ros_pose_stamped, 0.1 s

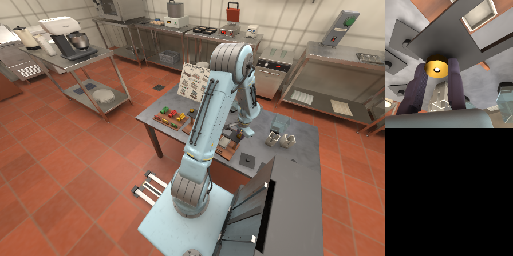R -10 -436 163, -1 0 -100, 84 -54 -1, 29. Base. Camera -20 118 778, 34 -55 -76, -85 -52 0
pose: {position: {x: -0.0097, y: -0.4362, z: 0.1631}, orientation: {x: -0.878, y: -0.478, z: 0.006, w: 0.002}}
gripper: {position: 0.0287}
base: {forward: 0.0000, left: 0.0000, turn_left: 0.000}

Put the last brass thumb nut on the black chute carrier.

pose: {position: {x: -0.0137, y: -0.4411, z: 0.1621}, orientation: {x: -0.970, y: -0.243, z: 0.005, w: 0.004}}
gripper: {position: 0.0002}
base: {forward: 0.0001, left: 0.0000, turn_left: 0.000}
